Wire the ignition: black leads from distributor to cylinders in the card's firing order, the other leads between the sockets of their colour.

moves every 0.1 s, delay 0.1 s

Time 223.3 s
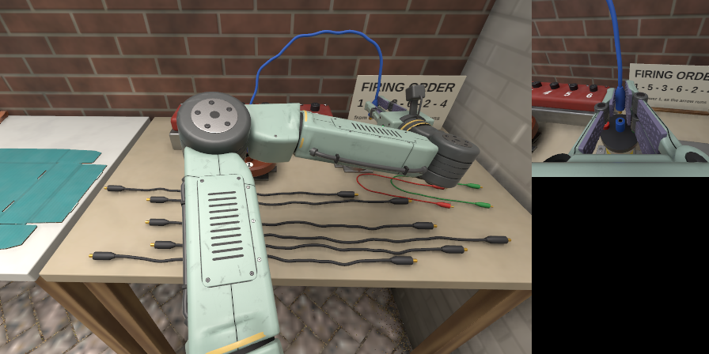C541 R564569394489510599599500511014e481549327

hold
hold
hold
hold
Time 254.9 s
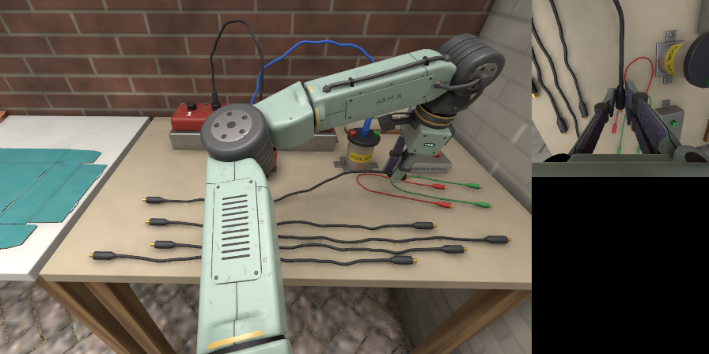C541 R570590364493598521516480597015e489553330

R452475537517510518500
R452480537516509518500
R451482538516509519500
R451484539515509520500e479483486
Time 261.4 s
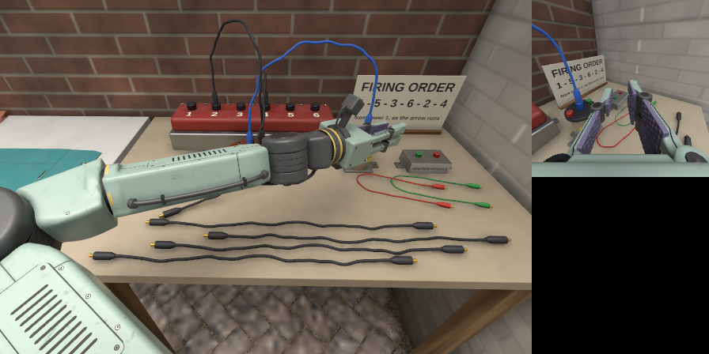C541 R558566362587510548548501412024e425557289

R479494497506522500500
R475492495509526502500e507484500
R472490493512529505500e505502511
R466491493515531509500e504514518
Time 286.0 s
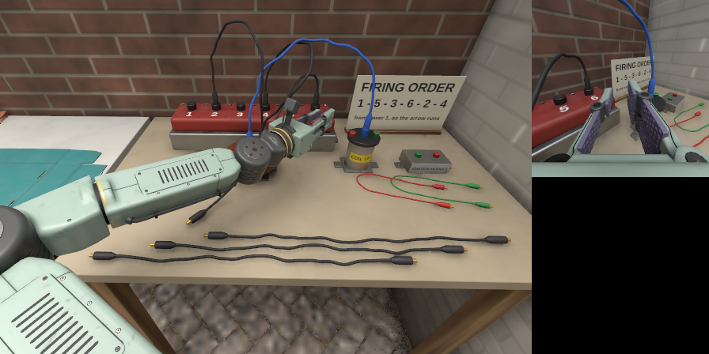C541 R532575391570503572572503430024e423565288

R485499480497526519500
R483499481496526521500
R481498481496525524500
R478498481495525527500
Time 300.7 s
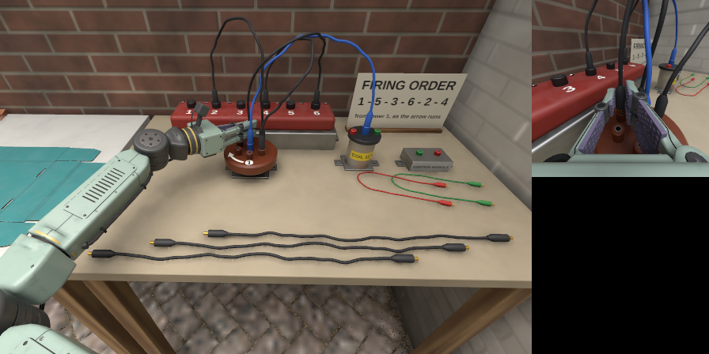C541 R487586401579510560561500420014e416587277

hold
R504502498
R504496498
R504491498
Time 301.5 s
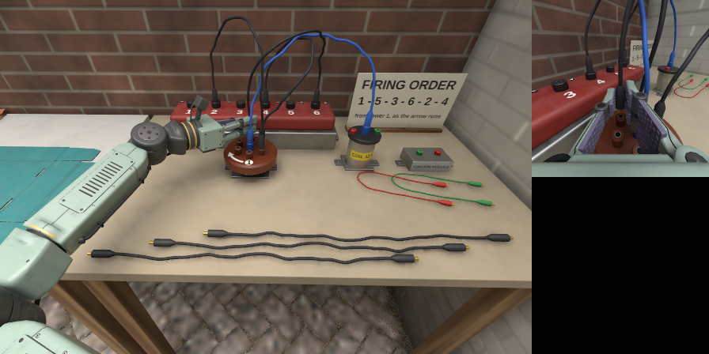C541 R487583400579512560560499420014e416585276

hold
R503501498
R503505498500501499500
R502508499
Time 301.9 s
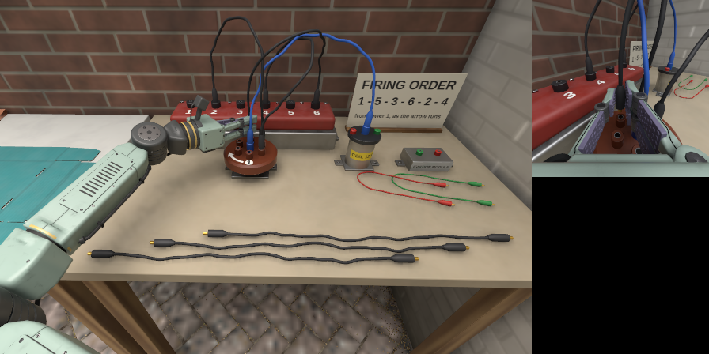C541 R487583400579511560560499420014e416585277

R503511498
R503511498
R503511498
R504509498
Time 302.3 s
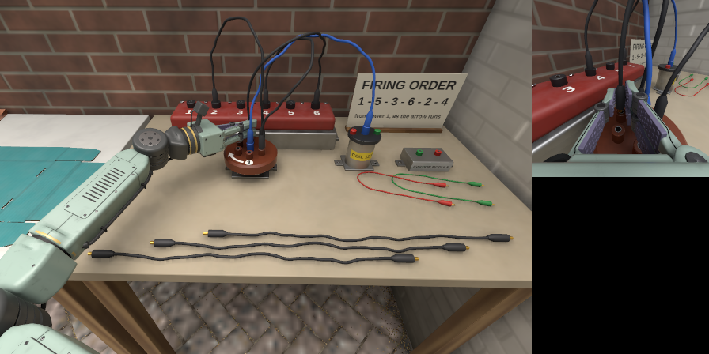C541 R487586400580511559560499420014e416588277

hold
hold
R504501499
R504495499
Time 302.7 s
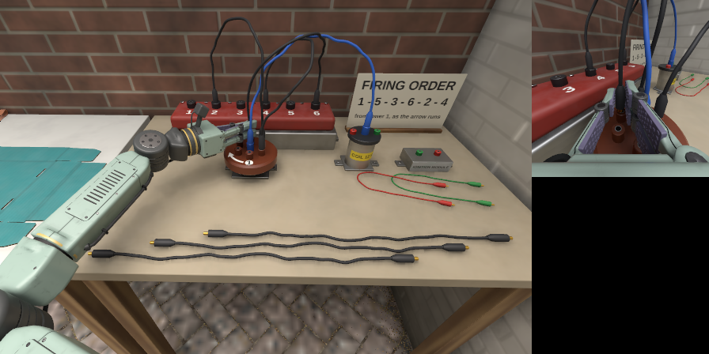C541 R487586400580510560560500420014e416589277

R504490498
R504486498
hold
R503495498
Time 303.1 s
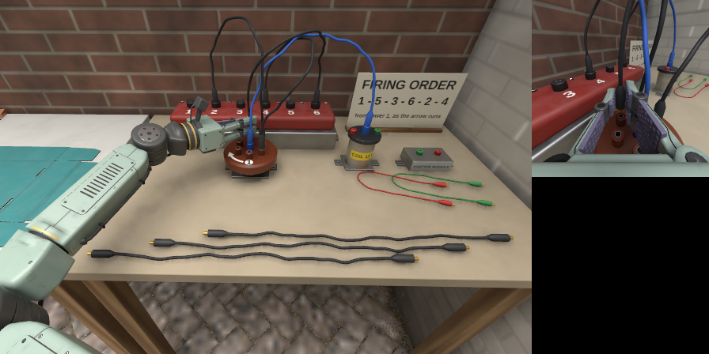C541 R487583400580511559560499420014e416586277

hold
hold
R502502498
R502506498
R502509499
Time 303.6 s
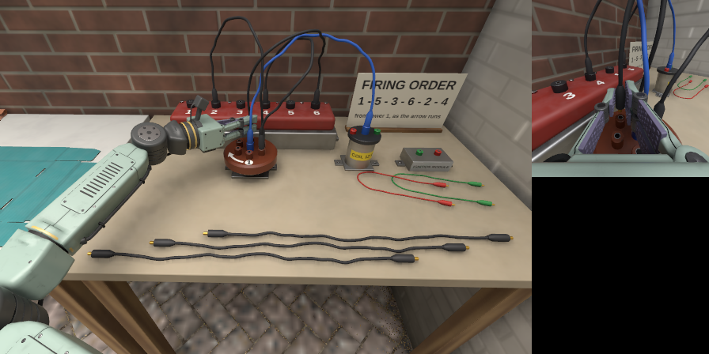C541 R487582400580511559560499420014e416586277

R503511498
R503511498
R503511498500500501500
R504509498
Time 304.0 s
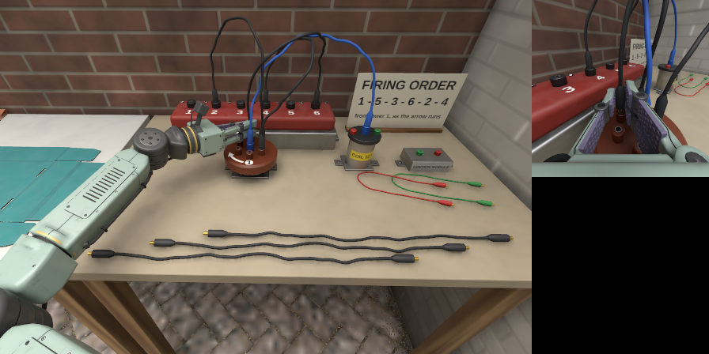C541 R487586400580511559560499420014e416588277

hold
hold
R504502499
R503496499
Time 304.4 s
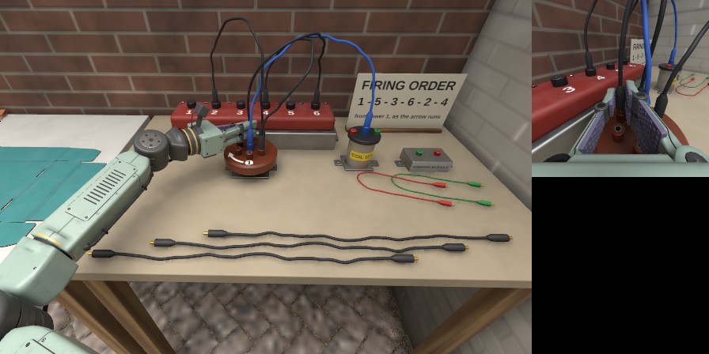C541 R487586400579510560560500420014e416589277

R503490499
R503486498
R503490498
hold
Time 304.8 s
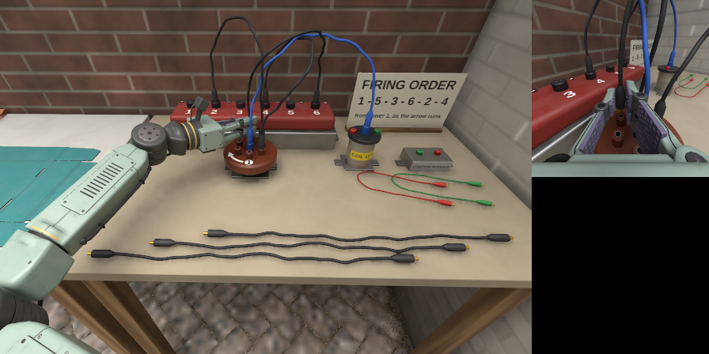C541 R487583400580512559560500420014e416586277

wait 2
R502502498
R502506498499500499500
R502510499
R503511498
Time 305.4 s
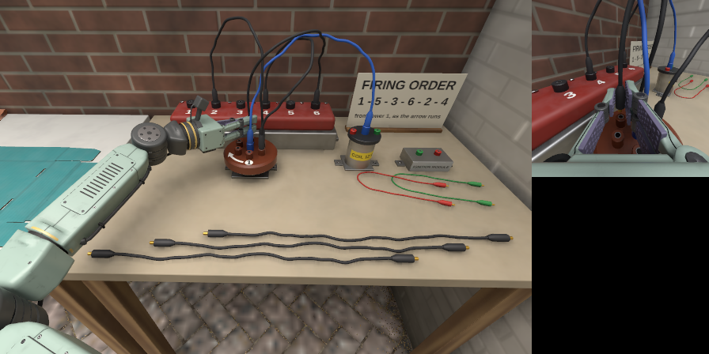C541 R487583400579511560560499420014e416586277

R503511498
R503511498
R504508498
hold
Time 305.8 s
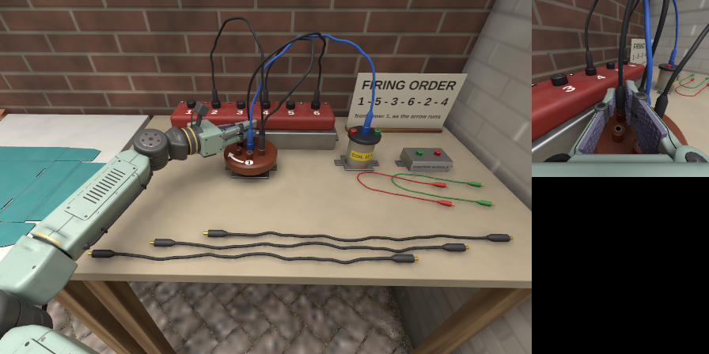C541 R487586401579510560560499420014e416589277

hold
R504502498
R504496498
R504491498
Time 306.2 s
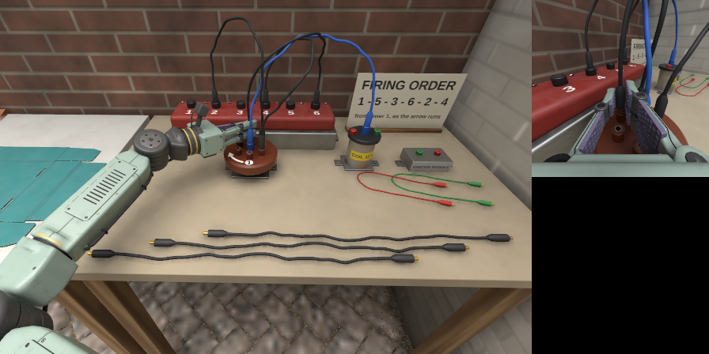C541 R487586400579511560560499420014e416589276

R503486498
R503489498
hold
hold
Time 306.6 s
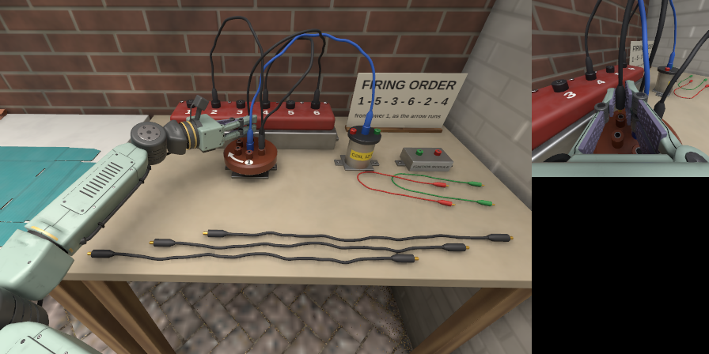C541 R487582400580512559560499420014e416586277

R502499499500504500500
R502499499500509500500
R501499500500514500500
R500499500500517500500
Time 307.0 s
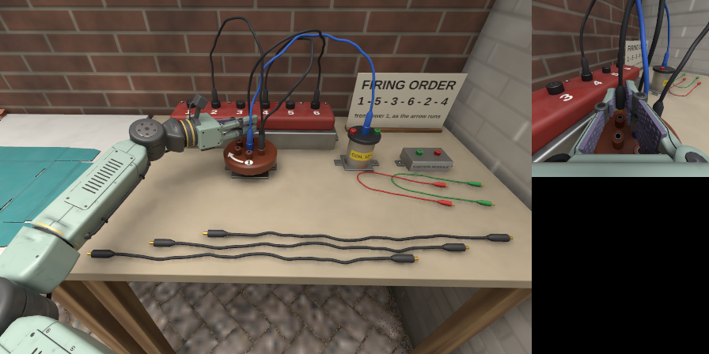C541 R487582400583512554555499416014e417587279

R500499500500519500500
R500499501500520500500
R500500502500518500500
R500500502500516500500
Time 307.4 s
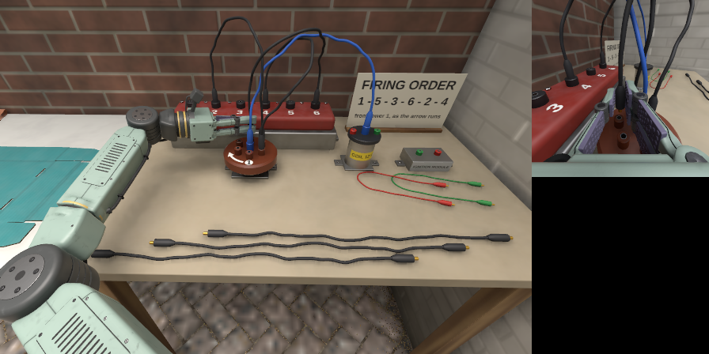C541 R487582400596512527527499404014e424588292

R500500501500512500500
R500499500500509500500
hold
hold
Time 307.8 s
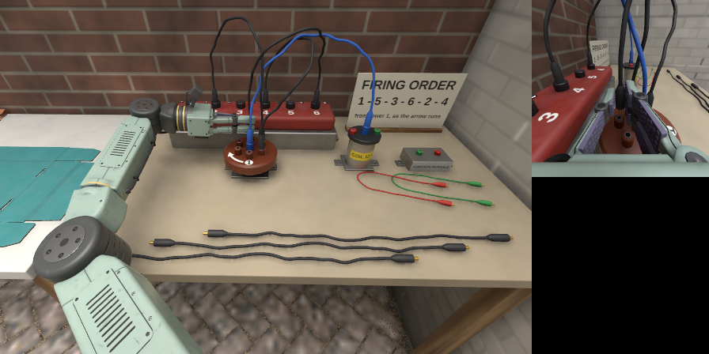C541 R487582401599512511511499401014e432587304

hold
R500505501
R500510501500500501500
R500511501
R500509501e501501499
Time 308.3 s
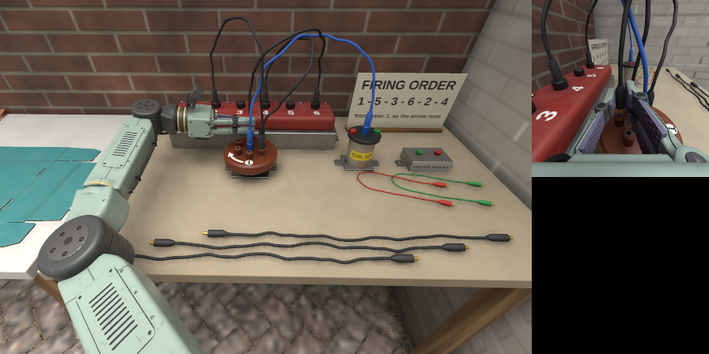C541 R487584401599512511511499401014e433587305

R500508500e500501498
R500508500e500502498
hold
hold
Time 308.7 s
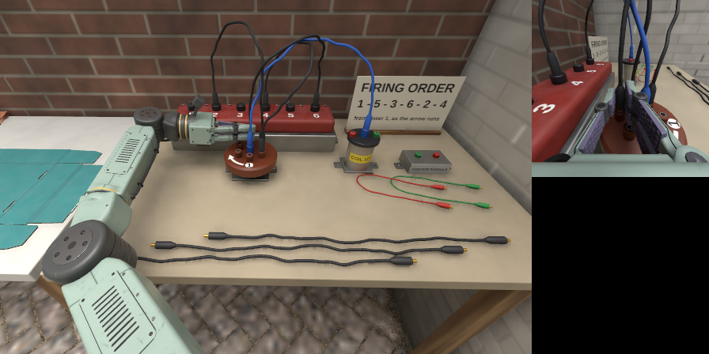C541 R487589401599512511511500401014e433590305

R501504500500500501500
hold
hold
R501503500
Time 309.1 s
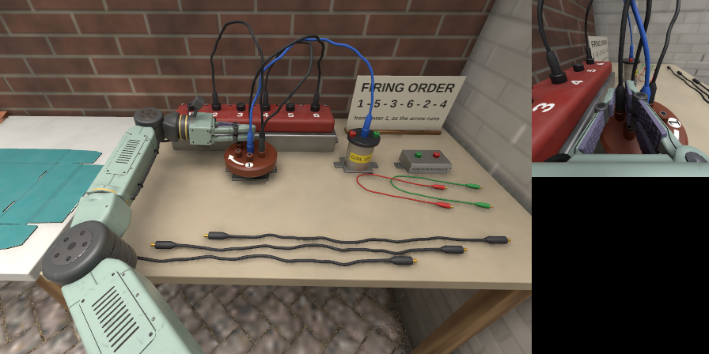C541 R487589401599512511511500401014e433590305

R501502500499500500510
R501501500499500500505
hold
hold
R499499500
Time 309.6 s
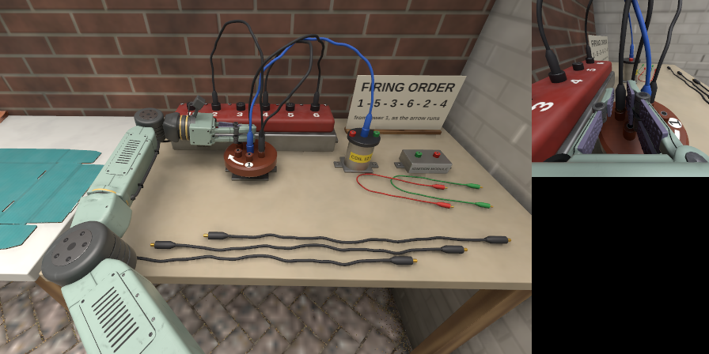C541 R487589401599512511511499401019e433590304

R498498500501500499500
R498496500501500497500
R497496500501500496500
R497497500500501497500
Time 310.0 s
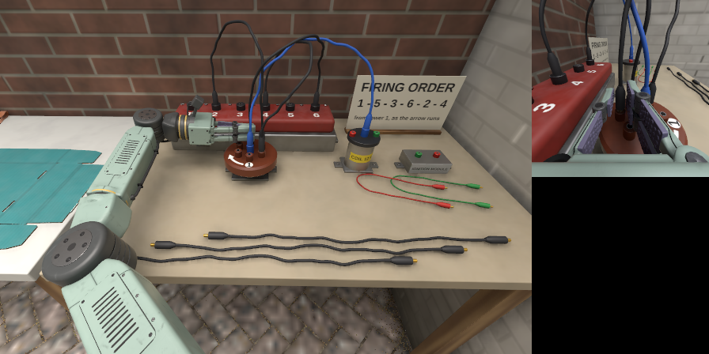C541 R487588401599510511511500401019e433591304

R498498500500501498500
hold
hold
R500500500500500500481
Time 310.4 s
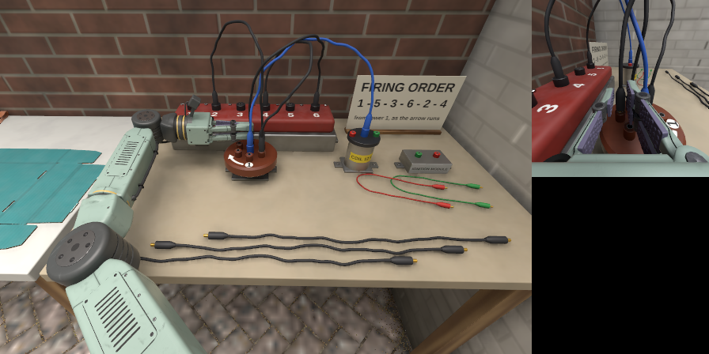C541 R486587401599507510510500401020e434591305

hold
hold
hold
hold
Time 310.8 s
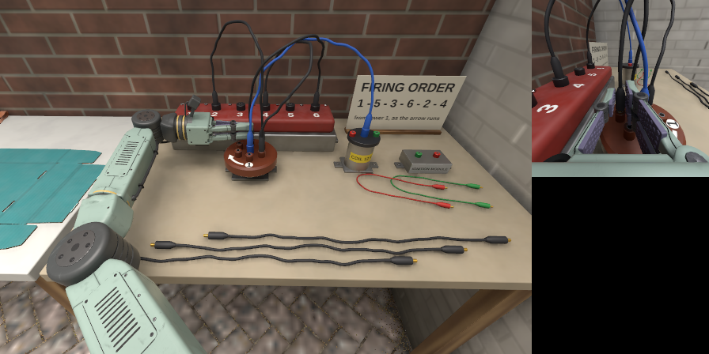C541 R486587401599507510510500401015e434591305

hold
hold
hold
R501511500500499501500
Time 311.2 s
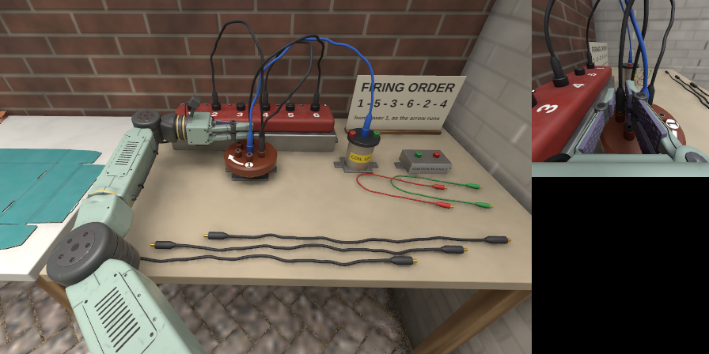C541 R486587401599507510510500401014e434591305

R502519500
R502520500
R502517501
R501507501498500501500
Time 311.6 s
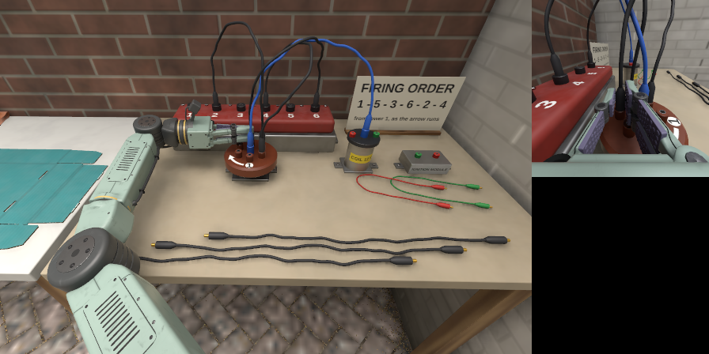C541 R486589401599505512512501401014e433594304

R500500501499500500500
R500499500
R501498500500500500500
hold
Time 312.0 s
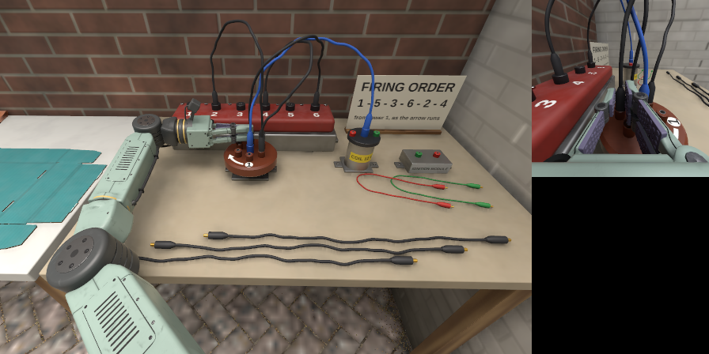C541 R486589401599505512512500401014e433594304

hold
R501498500500500499510
R500498500500500499509
R500500500
hold
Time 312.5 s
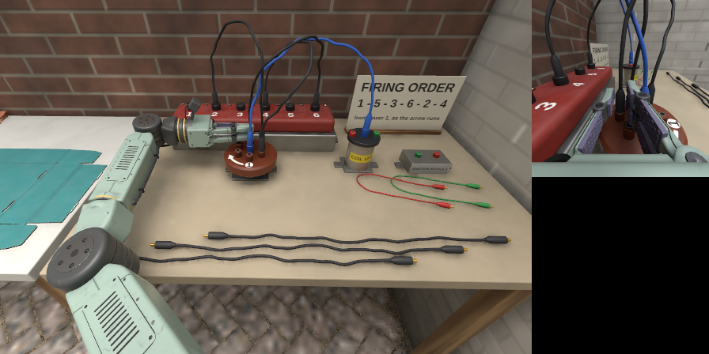C541 R486588401599505512512500401022e433594304

R494500500
R482497498
R474494495499500506500
R473491491497499517500
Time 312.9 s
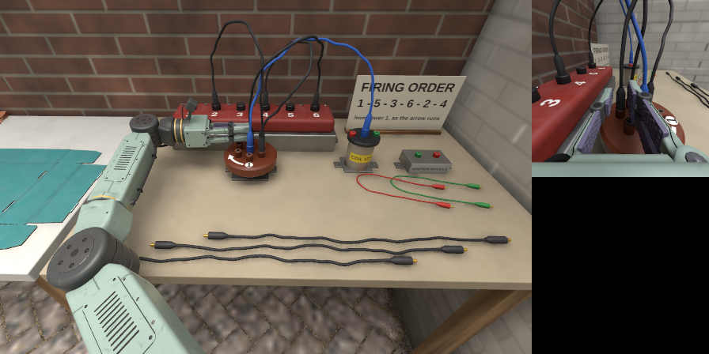C541 R484588401599504512512500401024e433593304

R479488484495498526500
R485489474495497531500e479444472
R492492467496496532500
R497494461497496534500
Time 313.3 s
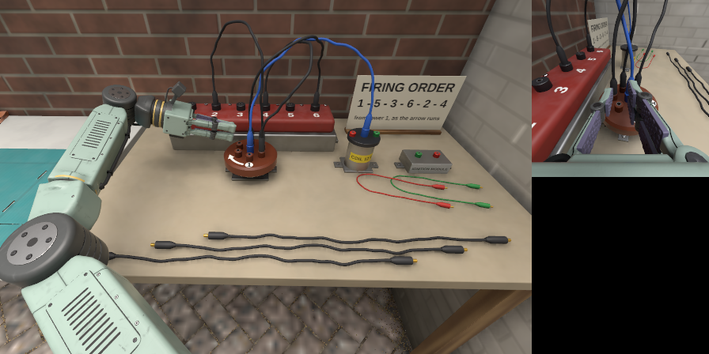C541 R474583394592537513515498401024e427576297

R502495456497497534500
R505498453498497533500e496445457
R507501451499497533500e498460461
R508502448499497534500e499471466
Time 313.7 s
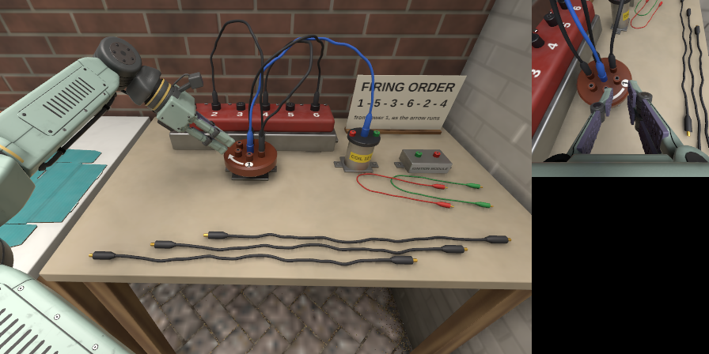C541 R474582376563576516521503402024e422552278

R506505447499499532500e499483474
R503507444498501531500e499490480
R499512444495504528500e497501490
R495517445492508525500e497504496
